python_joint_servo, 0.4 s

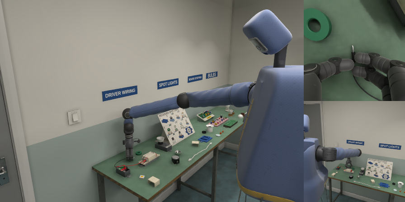R joints 76 30 -90 58 -77 -7 -3, 943 -316 802, 0 1 -100, -49 87 0, 0, tips 0 -12 158, 15 9 160, -15 6 159. Torso joints 781. Base. Camera 170 916 1584, 41 -88 -22, -91 -42 -2
arm.servo_j([1.321, 0.530, -1.567, 1.006, -1.343, -0.117, -0.055])
arm.gripper.move(0.000)
arm.move_thumb(0.000, -0.012, 0.158)
arm.move_index(0.015, 0.009, 0.160)
arm.move_middle(-0.015, 0.006, 0.159)
torso.move(0.781)
base.move(0.000, 0.000, 0.000)

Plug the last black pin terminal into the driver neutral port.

arm.servo_j([1.373, 0.544, -1.631, 1.066, -1.345, -0.069, -0.002])
arm.move_thumb(0.000, -0.010, 0.157)
arm.move_index(0.015, 0.006, 0.159)
